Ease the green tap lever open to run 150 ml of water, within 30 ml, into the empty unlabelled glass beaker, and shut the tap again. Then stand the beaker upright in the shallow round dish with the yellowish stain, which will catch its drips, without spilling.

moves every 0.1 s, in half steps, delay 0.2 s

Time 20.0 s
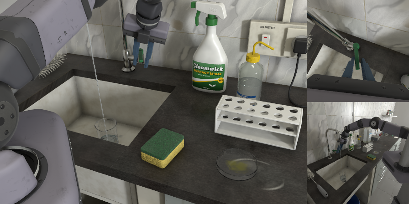C533 R480612482480591537596526487026e468528387

hold
hold
hold
hold
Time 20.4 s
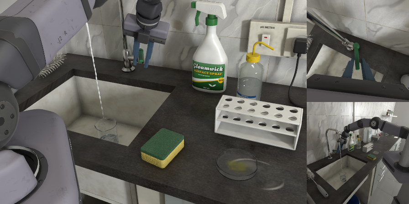C533 R480612482480591537596526487026e468528387

hold
hold
hold
hold
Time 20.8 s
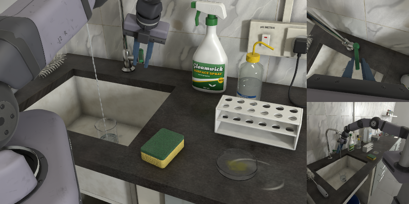C533 R480612482480591537596526487026e468528387

hold
hold
hold
hold
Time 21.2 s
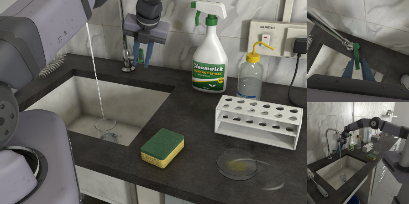C533 R480612482480591537596526487026e468528387

hold
hold
hold
hold
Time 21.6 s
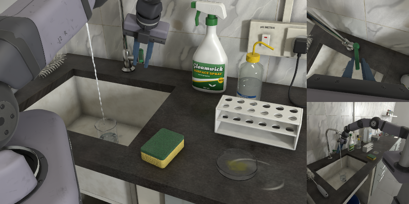C533 R480612482480591537596526487026e468528387

hold
hold
hold
hold
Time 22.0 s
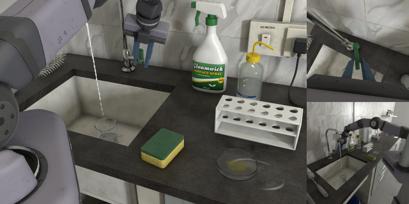C533 R480612482480591537596526487026e468528387

hold
hold
hold
hold
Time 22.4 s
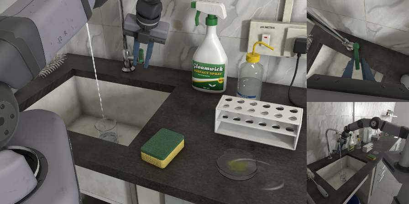C533 R480612482480591537596526487026e468528387

hold
hold
hold
hold
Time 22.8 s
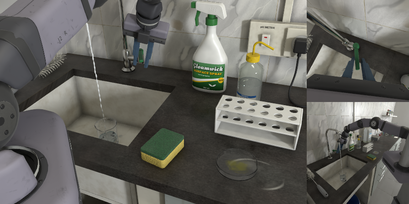C533 R480612482480591537596526487026e468528387

hold
hold
hold
hold
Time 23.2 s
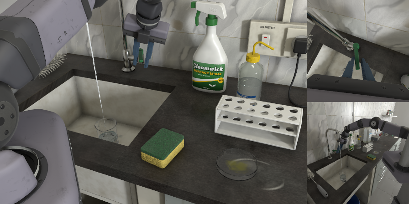C533 R480612482480591537596526487026e468528387

hold
hold
hold
hold
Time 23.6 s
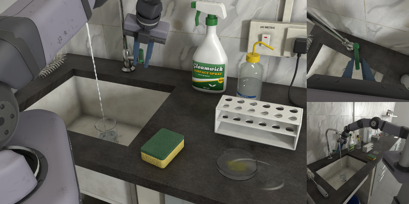C533 R480612482480591537596526487026e468528387

hold
R506500504
R497500503
R486498503
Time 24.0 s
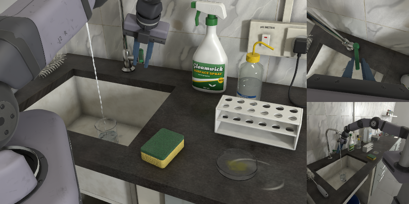C533 R480612482480591537596526487026e468528387

R474498504
R467498504
R464498507
R467498508
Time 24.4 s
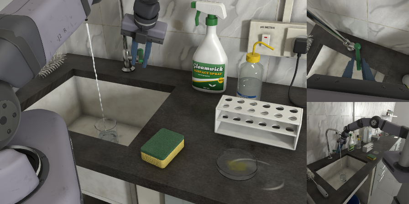C533 R477612483481591537596526486026e466525387

R468496512
R466494513
R475494512
R484494508
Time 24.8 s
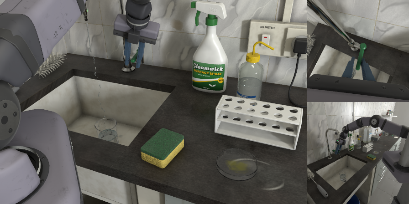C533 R472612483481591537596525485026e463524388

hold
hold
R486494508503498501524
R493496505
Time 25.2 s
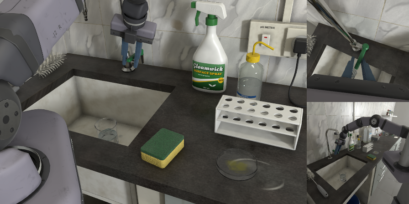C533 R471612483482591537596525485027e463524388

R501500497503498501517
R506502481
R496496467500500500507
R480498448497500499500
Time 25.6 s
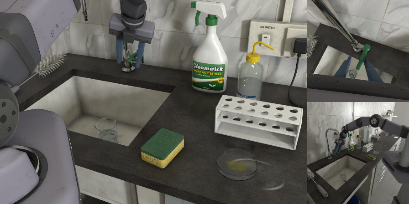C533 R470611483481591538596526486053e463522387

R473508433497502497511
R480540431495504491500
R487572437491506488512
R481590445489508487500
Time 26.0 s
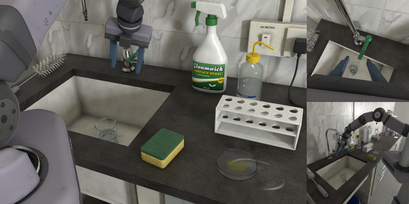C533 R467612472483591537596524484071e460510381

R474590454488510485510
R457584461488508485500
R445578467491508486507
R438566478491508486500
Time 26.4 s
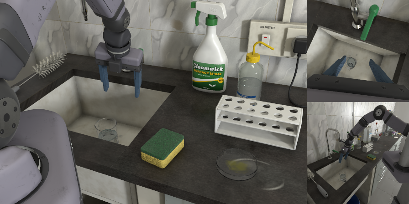C533 R462631460495595531596513477093e454512384

R441554486491508488503
R454540492495506491500
R467528493496504495500
R484514497
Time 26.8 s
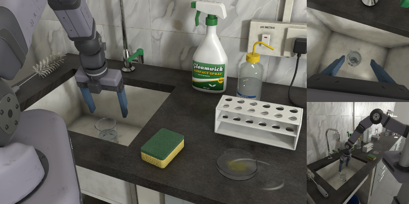C533 R450644456505597524596502472103e444519389

R495504498
hold
hold
R501514504
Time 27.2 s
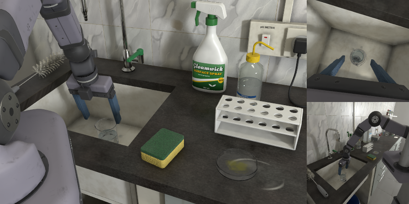C533 R447647455507597523596500470103e442520389

R504532509
R506552515
R507564519
R506566517
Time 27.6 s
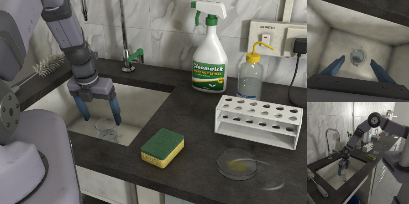C533 R447651456507597523596500470103e443526391

R506558515
R505546513
R505536509
R502520506
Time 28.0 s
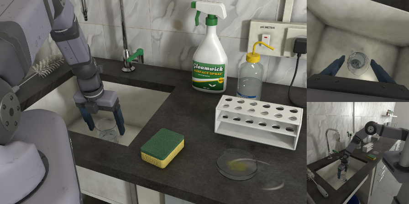C533 R448665460507597523596500470103e443538395

R501506502
hold
R499500498499500498460
R500500500499500498460
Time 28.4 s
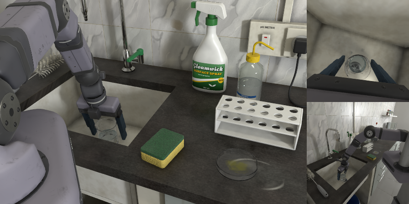C533 R449668461507597523596501470103e444541395

R500500500500500500460
R500500500500500500460
R500496500500500500490
R500482500500500500490
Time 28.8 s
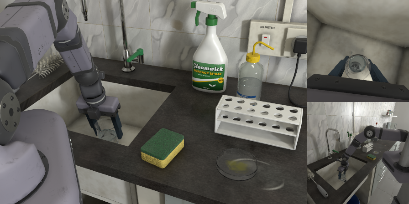C533 R449668461507597523596500470073e443541395

R501464502500500500490
R500452500
R499450498
R500468500
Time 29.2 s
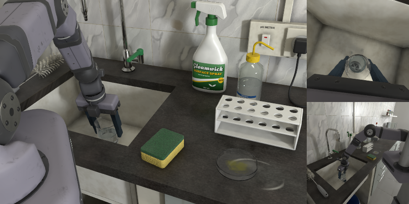C533 R449664461507597523596500470073e443536394

R500488500
hold
hold
R507482491500506500500
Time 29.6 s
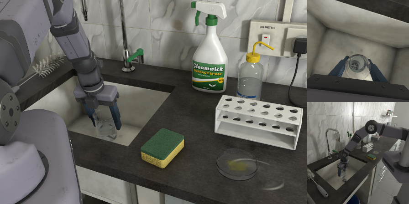C533 R449658461507597523596500470073e443532393

R516464481500510500500
R525444469500514500500
R532430460500518500500
R538416454500522500500
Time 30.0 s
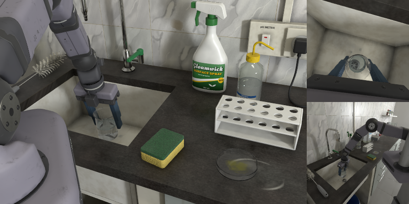C533 R451653458508597523594500466073e445525391

R542410448500524500500
R543408445498524501500
R547410444498524501500
R552414444498524501500
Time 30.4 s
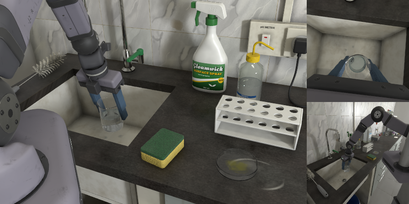C533 R460636448512597522587501451073e448507381

R556420440497526499500
R562428438499526498500
R568434436500526500500
R573442434498526501500
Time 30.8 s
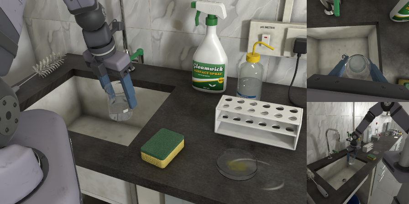C533 R471618436515597519577500436073e451493368

R579450432497524499500
R583460430499524498500
R584466429500524500500
R586474429500526500500
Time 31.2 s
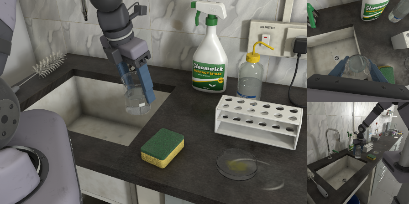C533 R487606421518597516564500423073e456486356

R586480427497526499500
R585484425499524498500
R584490423499524498500
R583498419499524498500
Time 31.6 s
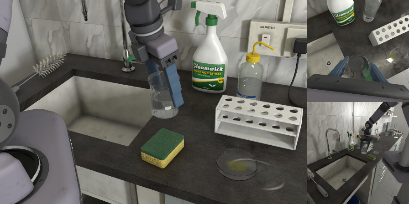C533 R506601406521597512548500412073e460483347

R581502420497524499500
R578508419500524500500
R574514419500524500500
R565518424499522498500
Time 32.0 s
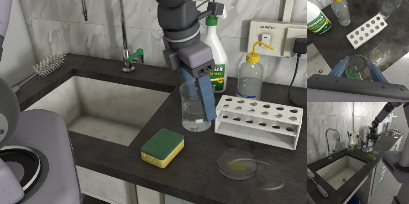C533 R524601389523597508532500405073e466483342

R557514436497518499500
R542510454497514499500
R529506470499510498500
R513504484
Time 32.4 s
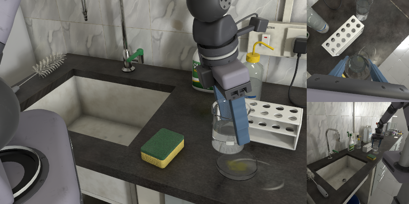C533 R537604374523597504517500401073e473485340

hold
hold
hold
hold
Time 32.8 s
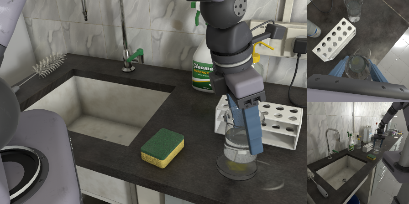C533 R540605371524597503514500401073e474485340

R496512506
R495528508
R495536508
R497534503
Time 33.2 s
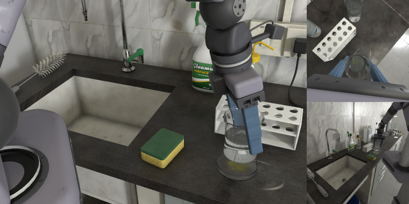C533 R539607372524597503514500401073e475487341

R498528501
R500520500
R500510500
hold
